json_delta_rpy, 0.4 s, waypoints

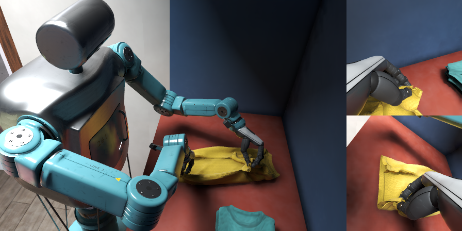R 363 98 57, -5 -17 -98, 30 94 -18, 0, tips 16 46 121, 22 57 125, 4 53 123. L 599 179 103, 10 -56 -82, -99 -17 0, 0, tips 15 -42 122, 20 -55 124, 5 -54 124. Base. Camera 531 -565 886, -23 74 -63, 95 31 1

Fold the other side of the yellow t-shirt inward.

{"right": {"position": {"x": -7.6, "y": 17.2, "z": -3.6}, "rotation": {"roll": -4.3, "pitch": 1.4, "yaw": -0.1}, "thumb": {"thumb_x": 4.4, "thumb_y": 28.0, "thumb_z": -16.3}, "index": {"index_x": -2.6, "index_y": -23.6, "index_z": -11.5}, "middle": {"middle_x": 0.9, "middle_y": -9.5, "middle_z": -5.0}}, "left": {"position": {"x": -13.6, "y": 38.8, "z": -15.1}, "rotation": {"roll": -7.5, "pitch": -1.3, "yaw": 6.9}, "thumb": {"thumb_x": 5.2, "thumb_y": -31.2, "thumb_z": -17.4}, "index": {"index_x": -0.8, "index_y": 22.7, "index_z": -11.4}, "middle": {"middle_x": 0.4, "middle_y": 9.5, "middle_z": -4.6}}, "base": {"forward": -0.1, "left": 0.0, "turn_left": 0.0}}
